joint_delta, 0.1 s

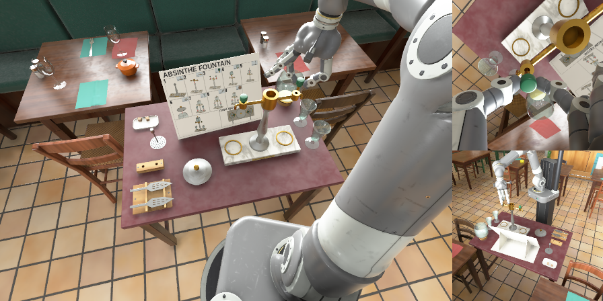R joints 10 16 16 94 -27 84 -87, 583 38 1113, 0 3 -100, 35 94 3, 18, tips 0 -21 175, 30 103 174, 0 20 177, -30 95 177. Torso joints 732. Base. Camera 7 169 1585, 50 10 -86, 19 -98 0

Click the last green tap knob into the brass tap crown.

R499500500503501494503485t500520492i500505497m500469486r500500500 B500500500
